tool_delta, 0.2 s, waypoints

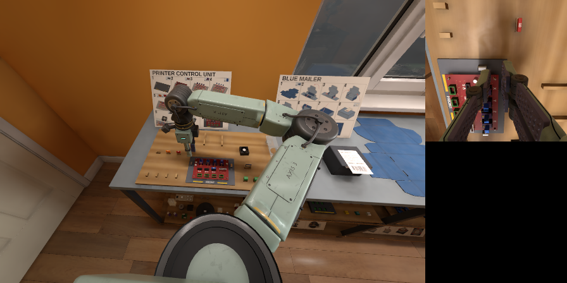R -97 482 379, 1 100 -1, 6 1 100, 15. Base. Head 4 48. Camera 567, 0 74 67, 100 0 0

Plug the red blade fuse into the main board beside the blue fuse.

R539520509499501500500 B500500500
